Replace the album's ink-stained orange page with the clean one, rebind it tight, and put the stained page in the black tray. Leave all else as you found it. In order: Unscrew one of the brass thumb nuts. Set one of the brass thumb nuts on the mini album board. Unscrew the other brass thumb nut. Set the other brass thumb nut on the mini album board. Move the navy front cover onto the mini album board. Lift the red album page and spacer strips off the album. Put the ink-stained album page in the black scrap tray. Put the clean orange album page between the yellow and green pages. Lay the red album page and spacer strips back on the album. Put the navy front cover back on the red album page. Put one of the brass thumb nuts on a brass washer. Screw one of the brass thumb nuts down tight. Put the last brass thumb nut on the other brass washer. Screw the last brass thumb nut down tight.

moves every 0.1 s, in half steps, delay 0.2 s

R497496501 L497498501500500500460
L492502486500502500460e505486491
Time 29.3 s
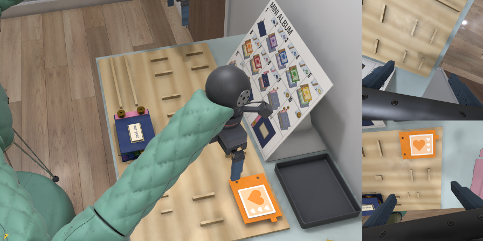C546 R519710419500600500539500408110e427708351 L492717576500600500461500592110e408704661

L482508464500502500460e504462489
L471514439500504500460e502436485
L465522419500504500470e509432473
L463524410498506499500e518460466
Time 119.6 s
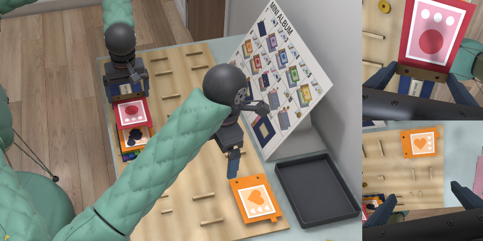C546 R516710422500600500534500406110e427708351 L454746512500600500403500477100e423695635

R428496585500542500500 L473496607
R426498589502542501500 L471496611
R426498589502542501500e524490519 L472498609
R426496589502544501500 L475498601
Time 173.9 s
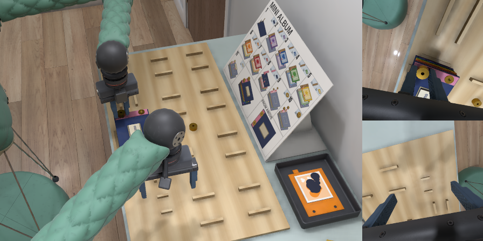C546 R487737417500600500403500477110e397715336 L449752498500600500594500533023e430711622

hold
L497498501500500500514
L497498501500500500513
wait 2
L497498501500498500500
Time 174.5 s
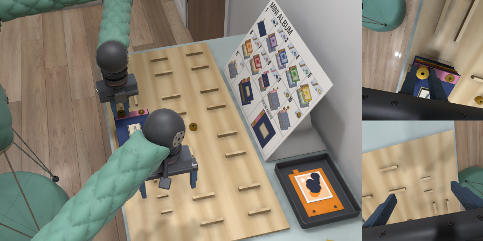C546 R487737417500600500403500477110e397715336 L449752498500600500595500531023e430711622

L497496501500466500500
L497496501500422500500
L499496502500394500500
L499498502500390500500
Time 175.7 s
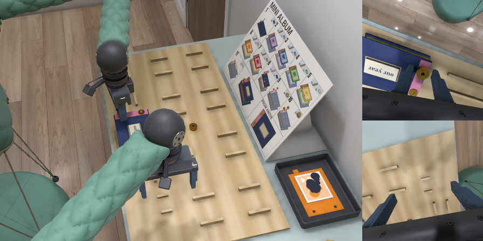C546 R487737417500600500403500477110e397715336 L449752498500600500455500589036e430704622

L497496501500388500500
L497496501501388498500
L499498502501386498500
L497498501500388500500
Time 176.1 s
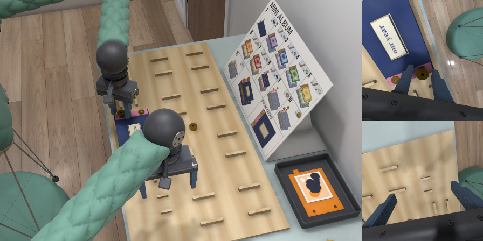C546 R487737417500600500403500477110e397715336 L449752498500600500404500527036e430701622

L497496501500386500500
L497496501500388500500
L497496501500386500500
L497498501500390500500
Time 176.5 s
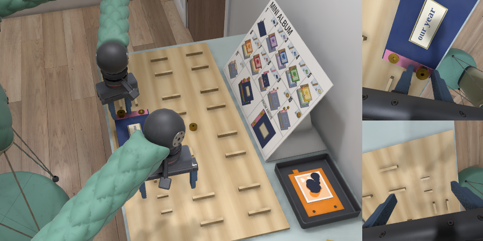C546 R487737417500600500403500477110e397715336 L449752498500600500415500447036e429697622

L497498501501386498500
L497498501501388498500
L497496501500386500500
L499496502500388500500
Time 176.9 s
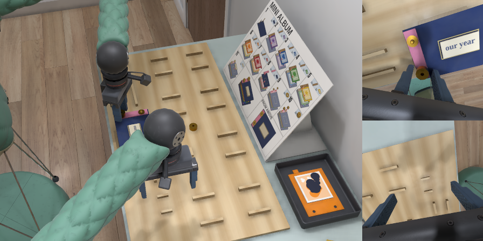C546 R487737417500600500403500477110e397715336 L449753498500600500482500402036e428692622

L499496502500386500500
L497496501500388500500
L496498502500388500500
L497498501501390498500
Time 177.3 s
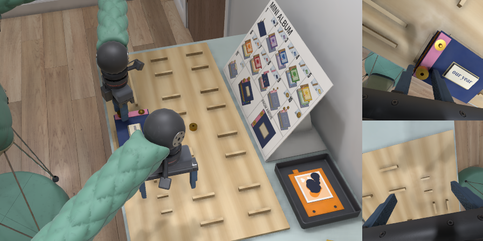C546 R487737417500600500403500477110e397715336 L450752498500600500553500415036e427686622

L497496501501422498500
L497496501500464500500
hold
hold
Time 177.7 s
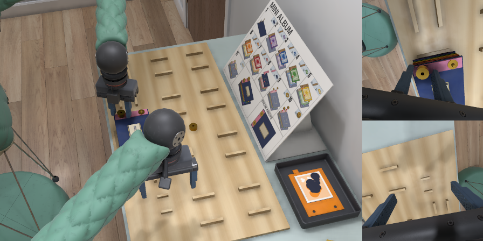C546 R487737417500600500403500477110e397715336 L449752498500600500598500482036e426679621

L497498501500500500463
hold
hold
hold
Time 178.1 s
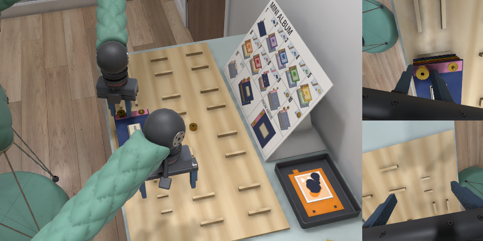C546 R487737417500600500403500477110e397715336 L449752498500600500599500487036e426679621

L497496501498502499500
L497496501498534499500
L497496501500578500500
L497496501500604500500
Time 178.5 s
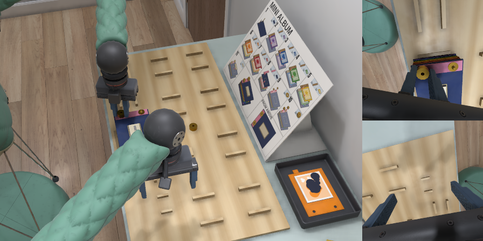C546 R487737417500600500403500477110e397715336 L449752498500600500599500483023e426679621

L497498501500614500500
L499496502500612500500
L497496501500612500500
L497496501500612500500
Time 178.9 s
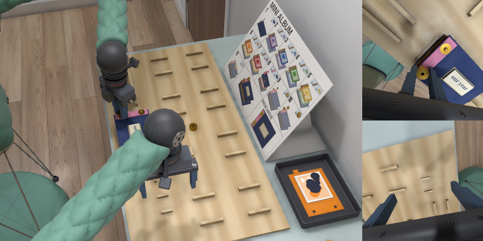C546 R487737417500600500403500477110e397715336 L449752498500600500560500420023e427686622

L497498501498612499500e508530495
L497498501498612499500
L497496501500612500500
L497496501500612500500
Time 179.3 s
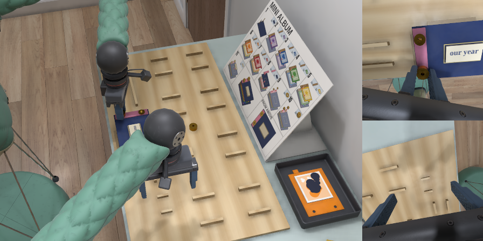C546 R487737417500600500403500477110e397715336 L449752498500600500491500400023e428692622

L497498501500610500500
L497498501498612499500
L497496501500614500500
L497496501500612500500
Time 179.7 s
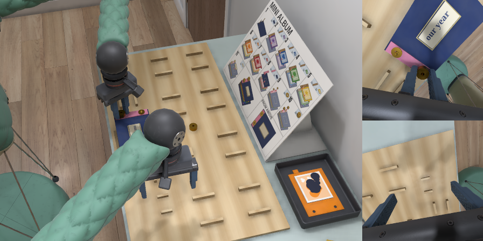C546 R487737417500600500403500477110e397715336 L449753498500600500415500447023e429696622

L498498499500614500500
L497498501500612500500
L497498501500614500500
L497498501500612500500
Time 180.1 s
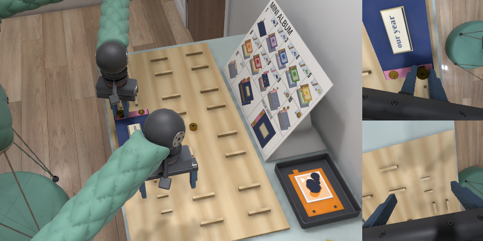C546 R487737417500600500403500477110e397715336 L449753498500600500404500527023e430701622

L497498501499614502500
L497498501499612502500
L497498501500612500500
L497498501500614500500
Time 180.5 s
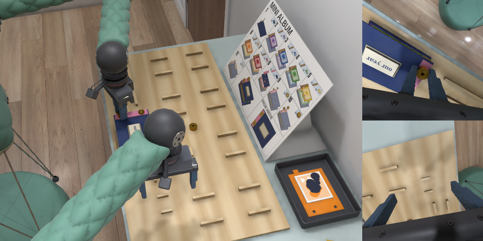C546 R487737417500600500403500477110e397715336 L449753498500600500455500589023e430705622

L497498501500612500500
L497498501500612500500
L497498501500612500500
L497498501500612500500
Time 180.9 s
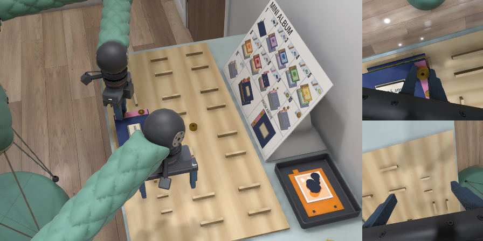C546 R487737417500600500403500477110e397715336 L449753498500600500536500593022e430708622

L497498501500612500500
L497498501500580500500
L497498501500534500500
hold
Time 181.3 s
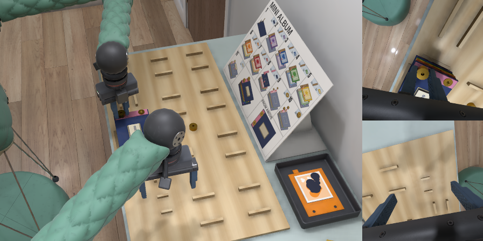C546 R487737417500600500403500477110e397715336 L449753498500600500589500545022e431711622

hold
L497498501500500500514
hold
hold
hold
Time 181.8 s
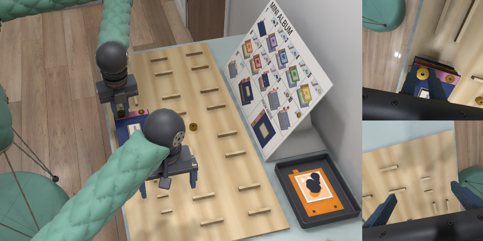C546 R487737417500600500403500477110e397715336 L449753498500600500595500531022e431711622

L499496502500498500500
L499496502500466500500
L497496501500422500500
L497496501500396500500
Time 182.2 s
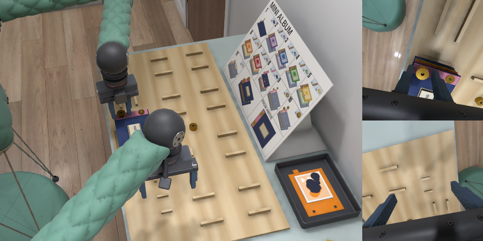C546 R487737417500600500403500477110e397715336 L450753498500600500594500534036e431711622

L497498501498388499500
L497498501498388499500
L497498501500386500500e501486494
L497496501500388500500
